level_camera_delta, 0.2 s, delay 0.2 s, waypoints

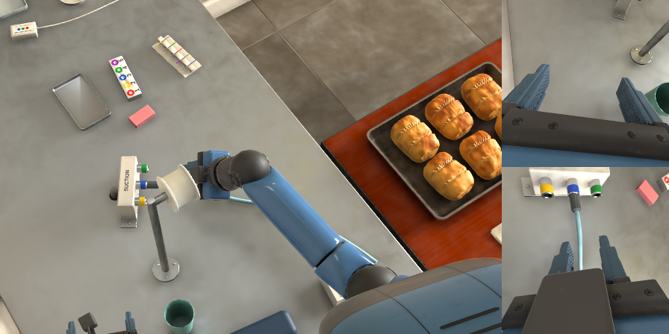R -123 1525 830, -56 76 32, -1 -39 92, 39. L -273 1497 505, -21 65 73, 98 8 21, 94. Base. Camera 2426, 0 87 49, 100 0 0

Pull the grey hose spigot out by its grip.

R470510500500500500497 L500501500 B501500500
